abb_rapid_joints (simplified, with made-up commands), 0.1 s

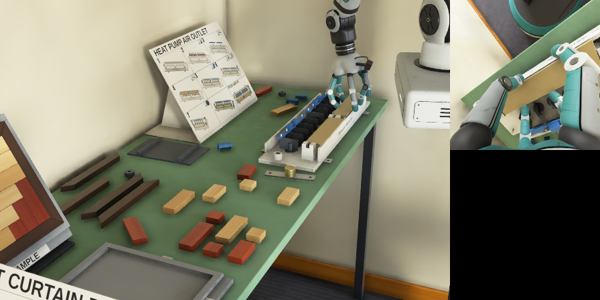R joints 61 43 107 -14 40 -34, 255 -425 64, -21 6 -98, 94 -26 -22, 67, tips 0 -16 151, 74 -24 147, 32 44 146, -32 44 146, -73 -24 147. Torso joints 741. Base. Camera 284 1420 688, 19 -90 -40, -98 -19 -3
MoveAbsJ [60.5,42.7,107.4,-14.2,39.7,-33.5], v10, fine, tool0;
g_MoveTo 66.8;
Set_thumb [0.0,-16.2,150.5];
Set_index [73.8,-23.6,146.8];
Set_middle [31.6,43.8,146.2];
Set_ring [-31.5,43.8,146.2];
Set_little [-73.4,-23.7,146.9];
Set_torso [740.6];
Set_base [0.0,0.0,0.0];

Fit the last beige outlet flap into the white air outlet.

g_MoveTo 52.2;
Set_thumb [0.0,-15.1,149.3];
Set_index [73.9,-23.5,146.8];
Set_middle [32.4,43.7,145.9];
Set_ring [-32.3,43.8,145.9];
Set_little [-73.6,-24.0,146.9];
Set_base [-0.1,0.1,0.0];
